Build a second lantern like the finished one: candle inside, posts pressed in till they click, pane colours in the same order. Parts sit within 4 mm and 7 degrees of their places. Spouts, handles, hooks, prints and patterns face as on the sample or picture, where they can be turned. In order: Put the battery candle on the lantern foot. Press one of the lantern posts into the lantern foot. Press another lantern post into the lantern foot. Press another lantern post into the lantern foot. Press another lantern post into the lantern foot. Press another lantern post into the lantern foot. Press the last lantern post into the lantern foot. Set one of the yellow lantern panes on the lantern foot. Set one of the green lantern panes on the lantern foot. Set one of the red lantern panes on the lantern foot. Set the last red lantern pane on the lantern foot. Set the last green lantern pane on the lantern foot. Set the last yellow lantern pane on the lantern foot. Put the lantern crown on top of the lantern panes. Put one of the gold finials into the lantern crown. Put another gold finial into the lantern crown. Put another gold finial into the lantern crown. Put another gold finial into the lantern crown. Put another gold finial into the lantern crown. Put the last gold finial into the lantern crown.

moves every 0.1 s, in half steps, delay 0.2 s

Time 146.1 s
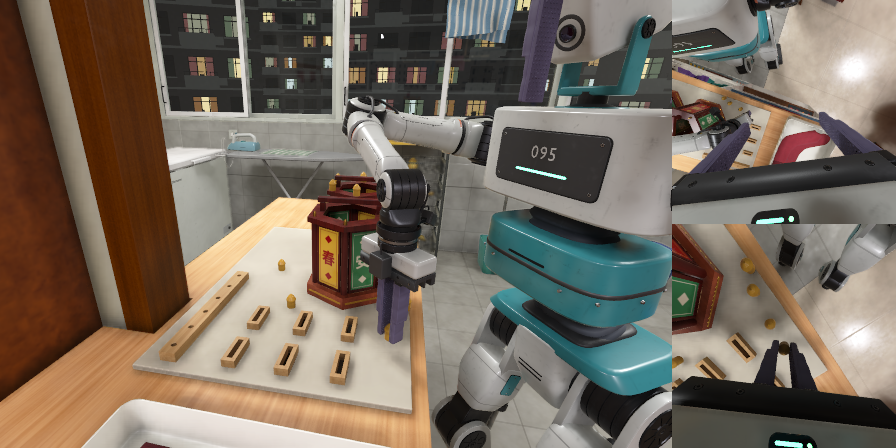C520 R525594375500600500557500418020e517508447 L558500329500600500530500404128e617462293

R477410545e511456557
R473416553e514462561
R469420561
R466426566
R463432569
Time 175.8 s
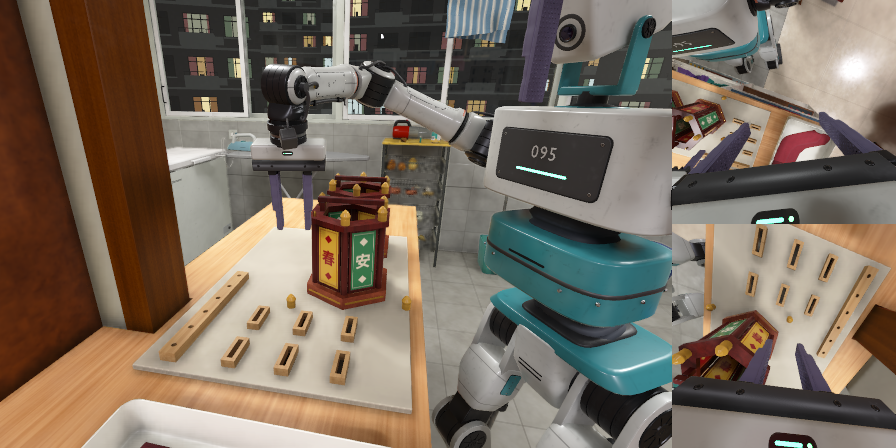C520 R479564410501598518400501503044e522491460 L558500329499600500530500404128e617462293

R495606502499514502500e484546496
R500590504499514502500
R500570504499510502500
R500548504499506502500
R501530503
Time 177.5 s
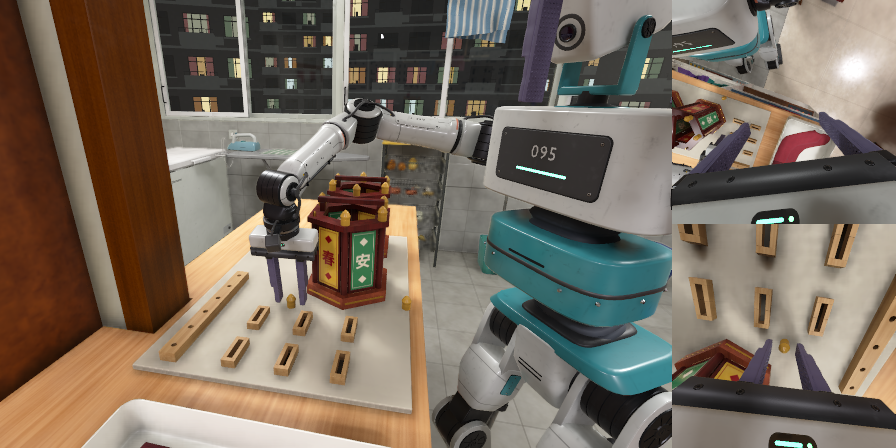C520 R477605411503598517402500519044e515512456 L558500329500600500530500404128e617462293

hold
R501500498500500500460
R500500500500500500460
R500500500500500500460
hold
R500500500500500500479
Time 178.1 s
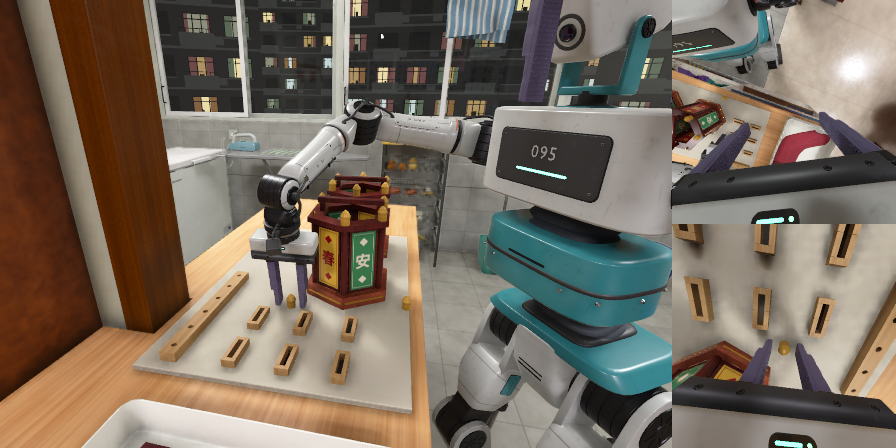C520 R477606411503598517402500519043e515512456 L558500329500600500530500404128e617462293

hold
R500498500
R500484500500498500500
R500464500500494500500
R500434500500488500500
R500408500500480500500
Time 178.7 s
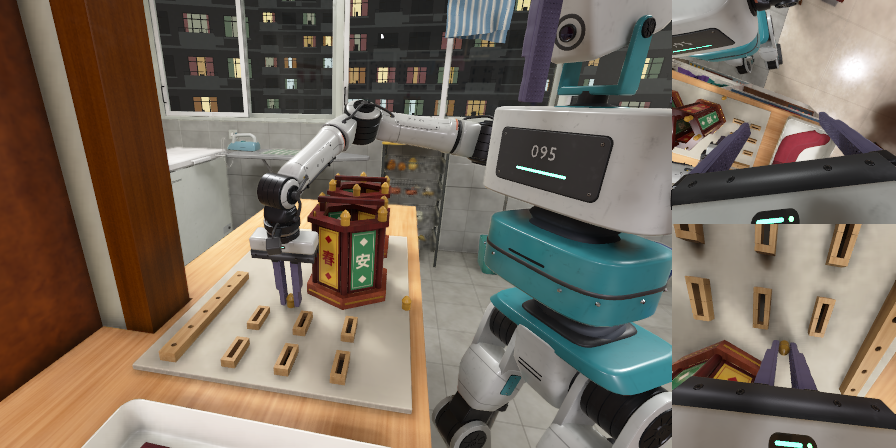C520 R477605411503598517402500518019e515512457 L558500329500600500530500404128e617462293

R499394502500476500500e514444512
R503392504501476498500e517444511
R505392507501476498500e518448514
R510394512501476498500
R516396522500476500500
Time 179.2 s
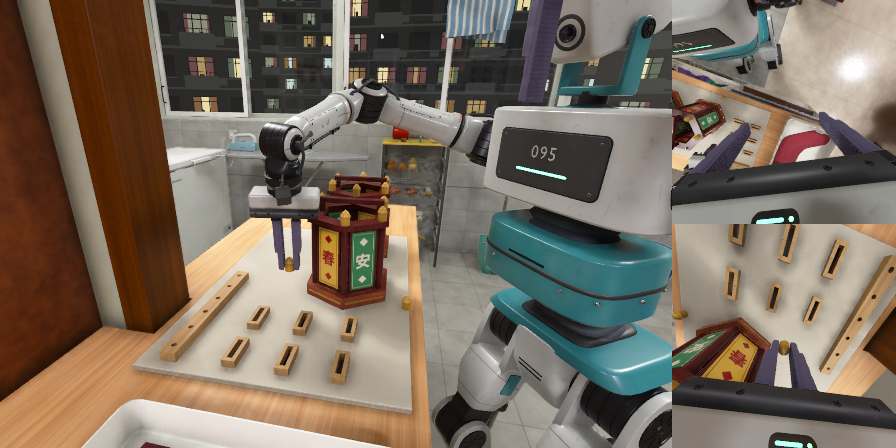C520 R477578411499599517400500498019e520496461 L558500329500600500530500404128e617462293

R525402531500476500500
R536420543501476498500
R543444551501478498500
R540474549503484499500
R530496538501488498500
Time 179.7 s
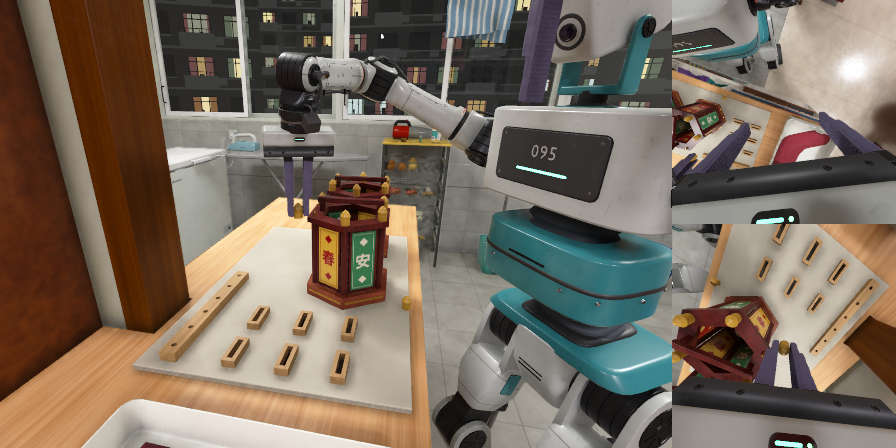C520 R483554418496599516403499477019e525487471 L558500329500600500530500404128e617462293

R517512520501492498500
R505518507
R500516500
Re503496499
R500502500
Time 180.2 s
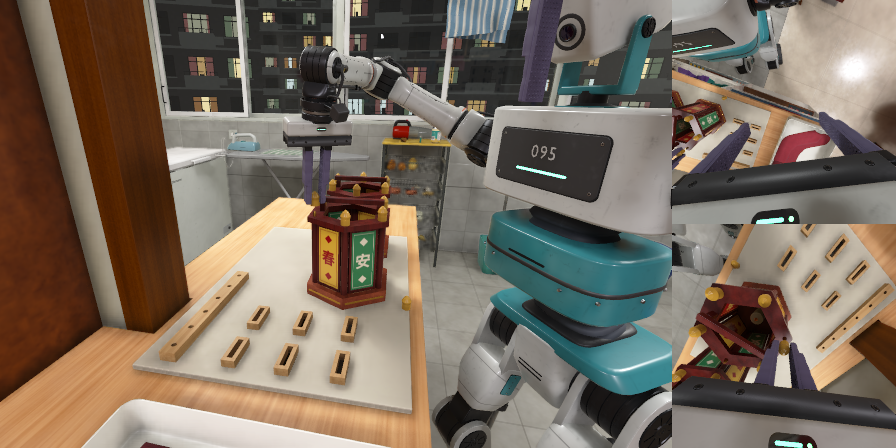C520 R490553426494598516406500467019e529487481 L558500329500600500530500404128e617462293

R500500500
hold
hold
R500510500
R500520500
R500524500
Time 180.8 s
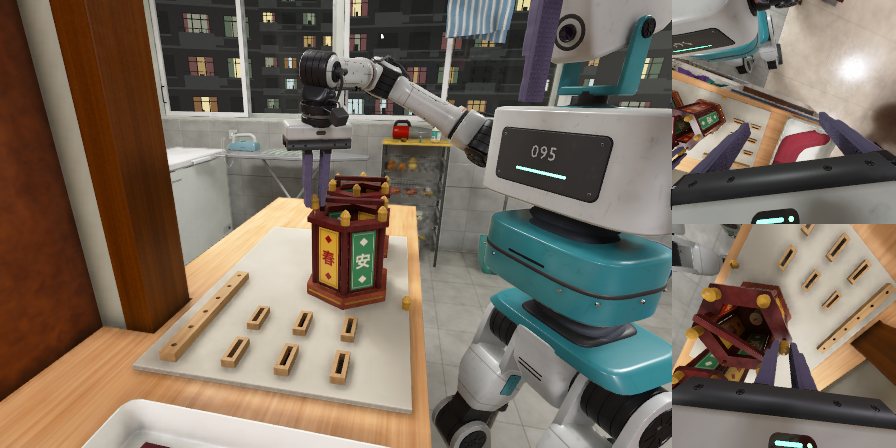C520 R489554426494598516406500467019e529487481 L558500329500600500530500404128e617462293

R500520500
R500516500
R499514502
R499512502
hold
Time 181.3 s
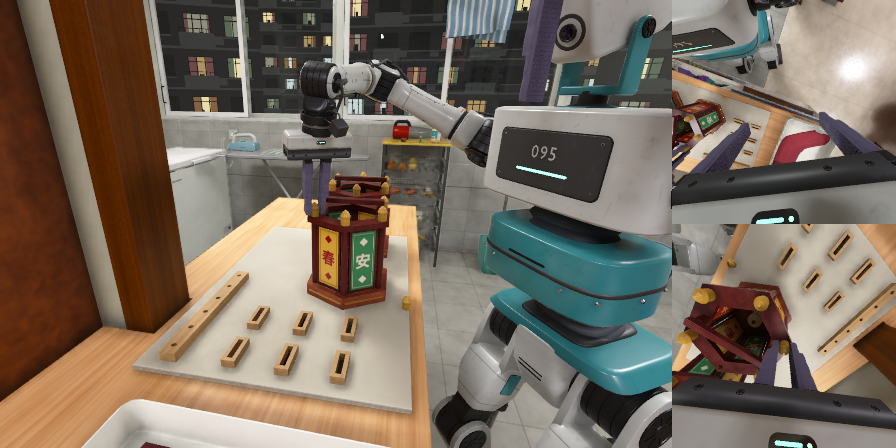C520 R490558426494598517406500467019e528488481 L558500329499600500530500404128e617462293

hold
R500506500
R500502500500500500519
hold
hold
hold
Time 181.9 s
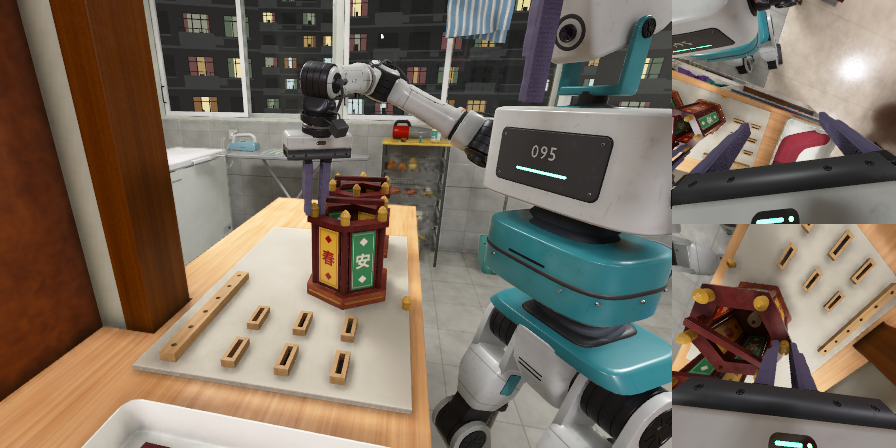C520 R490558426494598517406500467019e528488481 L558500329500600500530500404128e617462293

hold
hold
R500496500
R500482500
R502464496
R513442491502500501500
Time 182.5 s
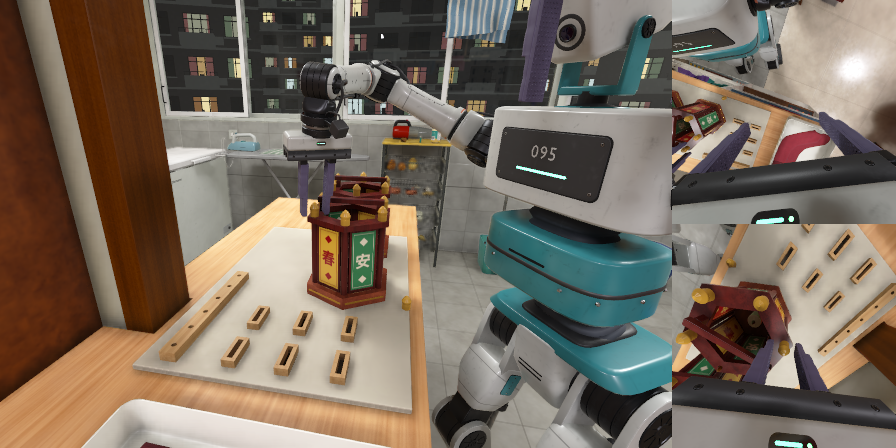C520 R490558426494598517406500467038e528488482 L558500329500600500530500404128e617462293

R529430483504500500506
R557440473504500500500e519460480
R581464465505500503500
R595488459505500503500
R598506458504500500500
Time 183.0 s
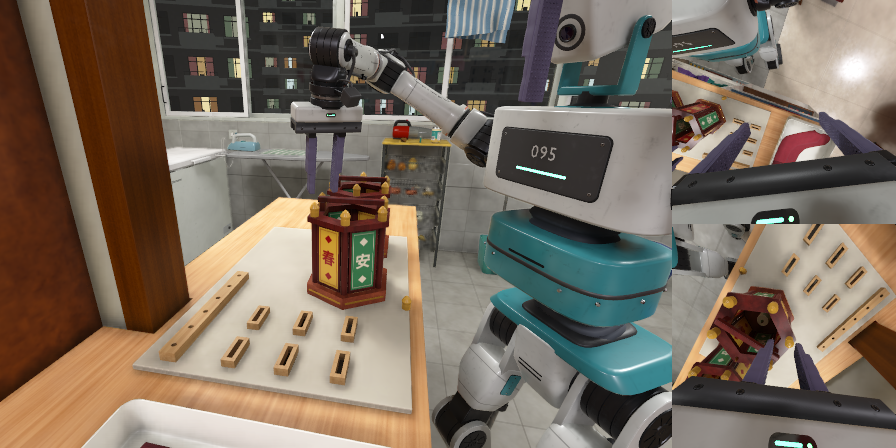C520 R499543422493598519406500467039e532480478 L558500329500600500530500404128e617462293

R595522459504500500500
R595530459504500500500e506476458
R593544462504500500500
R586558467504500500500
R571576475504500500500
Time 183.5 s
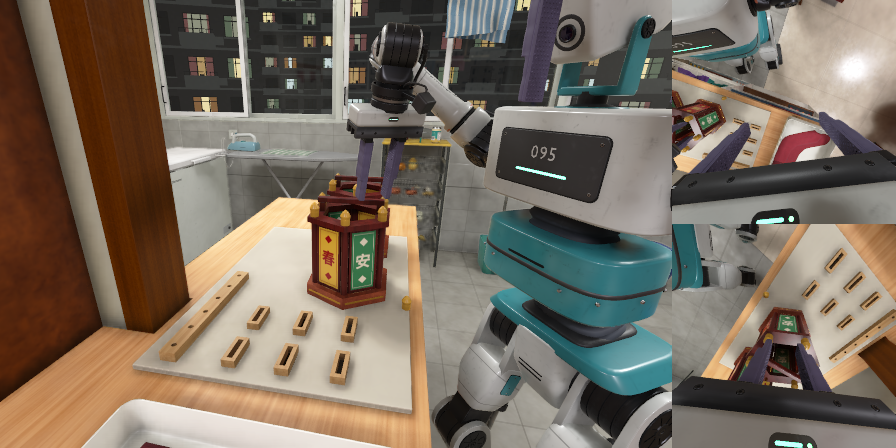C520 R525547410491597524406499467044e534473467 L558500329500600500530500404128e617462293

R556588482504500500500
R540598491504500500500e483518444
R523604498e482526448
R511604505502500501500
R502600510504500502500
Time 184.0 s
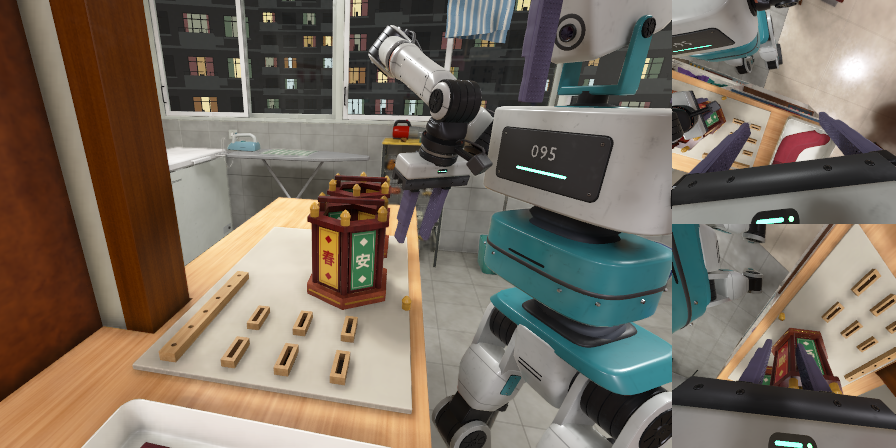C520 R541570406489595529406500467044e530477451 L558500329500600500530500404128e617462293

R497586510
R495568509502500501500
R496546507
R498528504500500500500
R500512500
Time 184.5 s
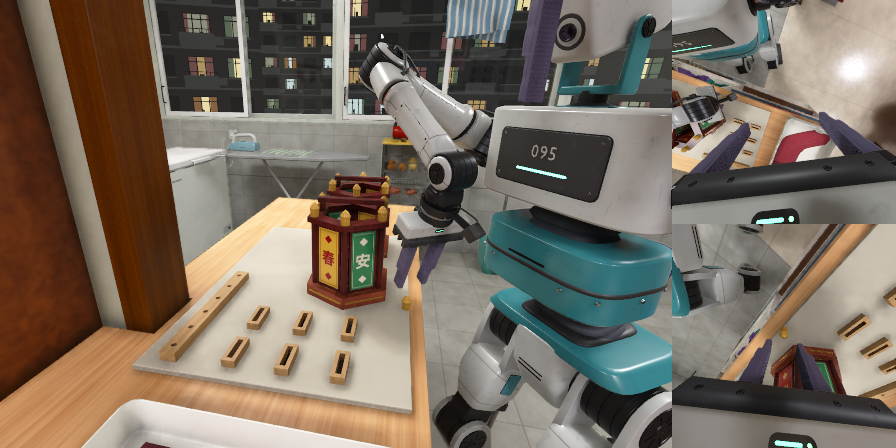C520 R541592408489594532406500467044e525486443 L558500329499600500530500404128e617462293

hold
hold
hold
R501512503
R500526504
R499536506
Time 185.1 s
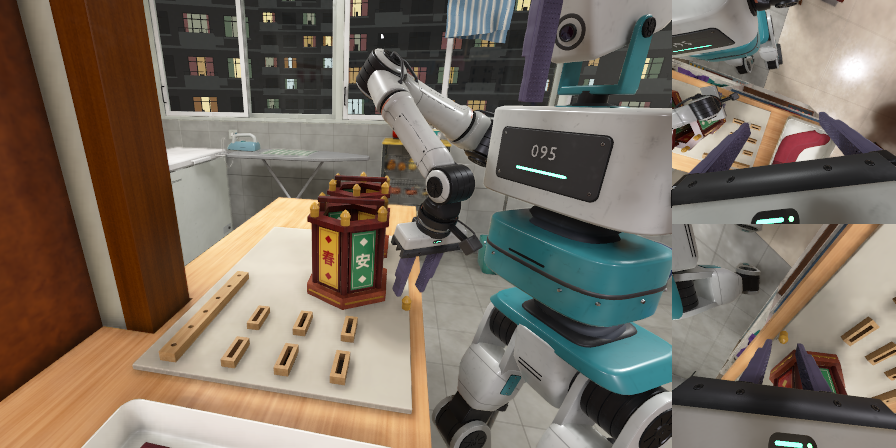C520 R541596408489594532406500467044e524488442 L558500329500600500530500404128e617462293

R498540508e497516485
R499534506e498514486
R498520504
R499510502
hold
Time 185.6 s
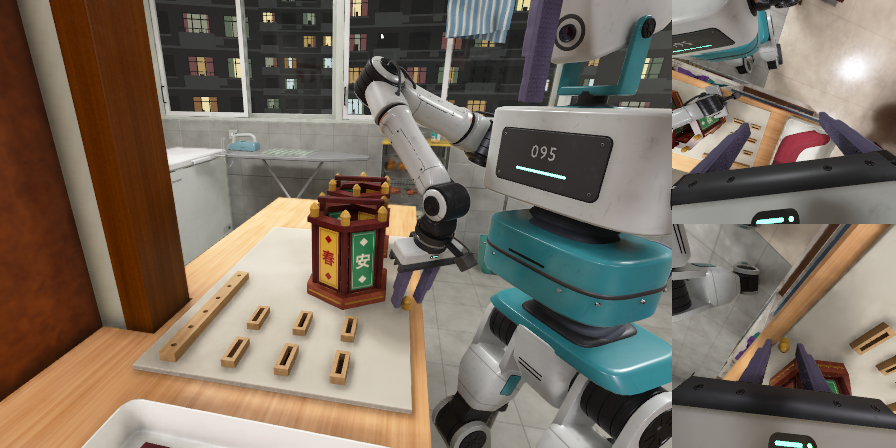C520 R541605410489594532406500467044e523492439 L558500329500600500530500404128e617462293

R500500500
R500498500500500500460
R500500500500500500460
R500500500500500500460
hold
hold
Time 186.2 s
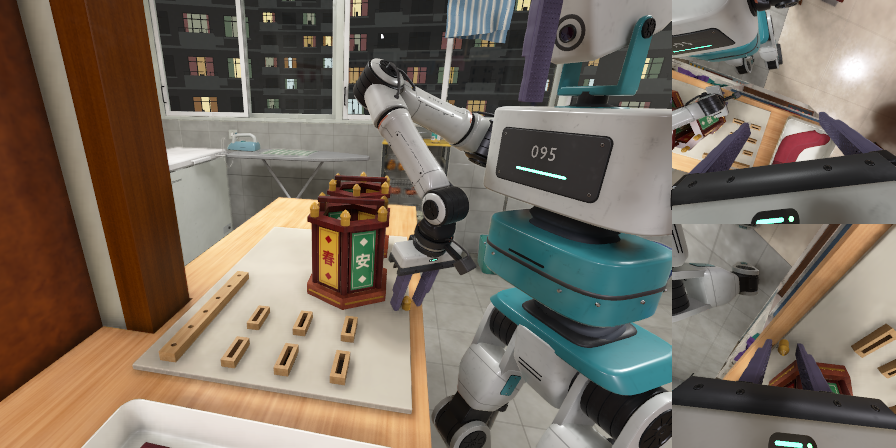C520 R541606410489594532406500467044e523493439 L558500329500600500530500404128e617462293

R500500500500500500478
R500498500
R500486500
R500468500
R500440500
